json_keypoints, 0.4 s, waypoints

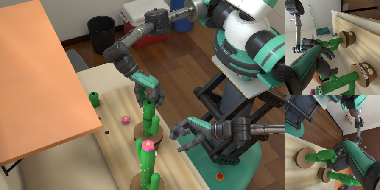R 524 106 265, 15 39 -91, -92 39 1, 36, tips 17 23 125, 22 74 125, 4 73 125, -9 40 66, -21 39 60. L 493 268 218, 83 -5 -55, 8 100 2, 38, tips 15 -20 125, 24 -73 125, 6 -73 125, -10 -40 66, -21 -39 59. Base. Camera 883 805 1152, -30 -61 -73, -90 43 0
{"right": {"points": [505.1, 59.9, 373.8, 549.3, 95.2, 264.4, 498.2, 117.0, 264.9], "thumb": [17.3, 23.3, 124.8], "index": [21.6, 74.2, 125.4], "middle": [4.2, 73.4, 124.8], "ring": [-9.5, 40.1, 66.1], "little": [-20.9, 38.9, 59.6]}, "left": {"points": [392.6, 274.1, 284.3, 494.9, 296.5, 218.9, 490.5, 238.9, 217.8], "thumb": [14.7, -20.1, 124.6], "index": [23.6, -72.8, 125.3], "middle": [5.8, -73.0, 125.4], "ring": [-9.8, -39.8, 66.1], "little": [-21.0, -39.2, 59.3]}, "base": [0.0, 0.0, 0.000]}

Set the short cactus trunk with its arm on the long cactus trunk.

{"right": {"points": [505.4, 59.6, 371.2, 542.9, 97.8, 261.8, 505.1, 113.9, 262.2], "thumb": [18.0, 38.3, 121.2], "index": [21.0, 64.2, 123.6], "middle": [4.4, 68.0, 123.4], "ring": [-9.5, 40.0, 66.1], "little": [-21.4, 38.9, 59.5]}, "left": {"points": [392.6, 274.0, 284.1, 494.8, 296.5, 218.7, 490.4, 238.6, 217.7], "thumb": [14.4, -20.2, 124.8], "index": [23.7, -72.7, 125.3], "ring": [-9.9, -39.9, 66.3], "little": [-21.5, -39.1, 58.9]}, "base": [0.1, 0.2, 0.000]}
